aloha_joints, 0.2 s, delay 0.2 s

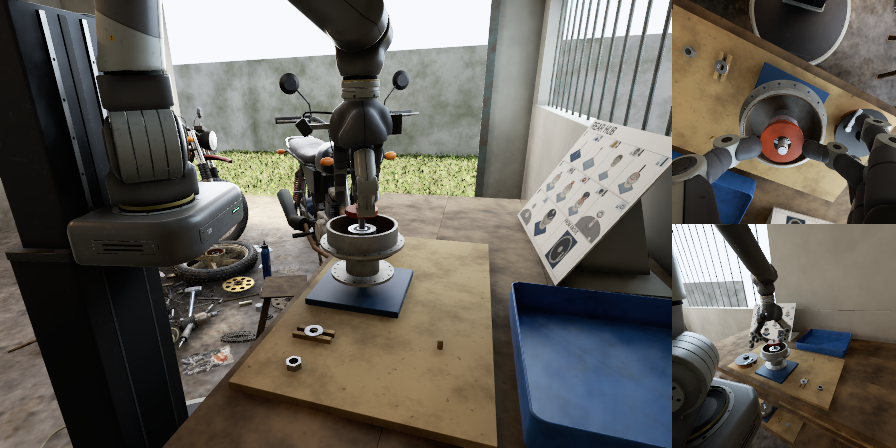R joints 54 1 55 129 -17 59 -115, 430 1 167, 0 0 -100, -18 98 0, 45, tips 0 -37 160, 30 96 176, 0 31 160, -30 95 176. Torso joints 692. Camera 475 -635 361, -13 93 -33, 99 13 -3
[0.947, 0.013, 0.953, 2.254, -0.288, 1.031, -2.013, 0.30, 0.000, -0.037, 0.160, 0.030, 0.096, 0.176, 0.000, 0.031, 0.160, -0.030, 0.095, 0.176, 0.692]

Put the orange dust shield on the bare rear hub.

[0.986, 0.116, 1.027, 2.292, -0.381, 0.925, -1.861, 0.20, 0.000, -0.032, 0.158, 0.030, 0.095, 0.176, 0.000, 0.022, 0.157, -0.030, 0.095, 0.176, 0.692]
